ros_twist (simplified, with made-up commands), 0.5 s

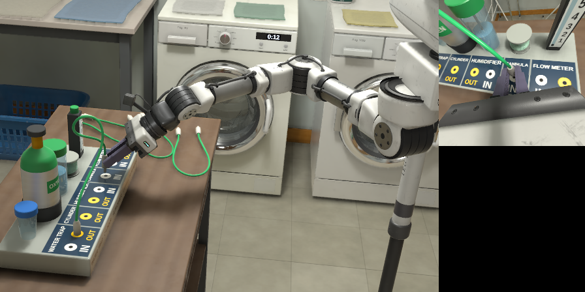R 880 -181 932, 78 3 -63, 6 -100 2, 14. Base. Camera 894 1297 1735, -17 -87 -46, -99 16 5

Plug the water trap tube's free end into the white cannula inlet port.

twist: {linear: {x: 0.000, y: 0.002, z: -0.028}, angular: {x: 0.00, y: 0.00, z: 0.00}}
gripper: {position: 0.000}
cmd_vel: {linear: {x: 0.000, y: 0.000}, angular: {z: 0.000}}
